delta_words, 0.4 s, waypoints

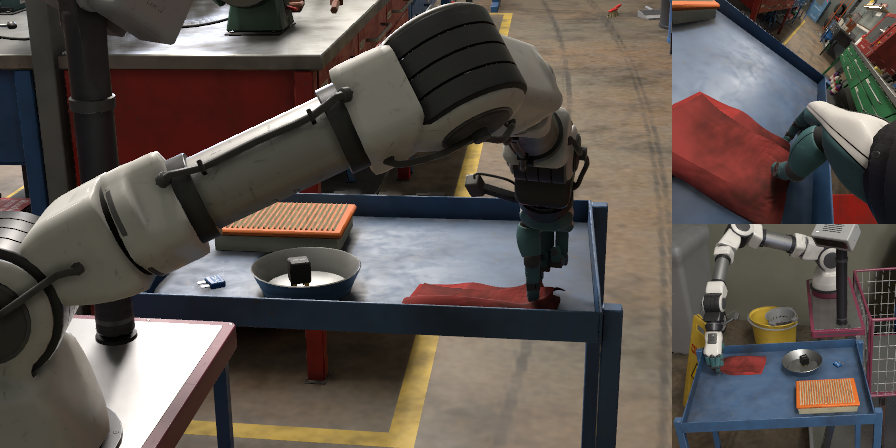R 242 559 1353, -1 100 -5, 26 6 96, 19, tips 15 24 124, 15 71 125, 7 43 74, -10 40 66. Camera 576, -1 32 95, 100 3 0

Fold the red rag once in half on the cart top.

R right 0 close 9t500505500i500493500m500500500r500500500
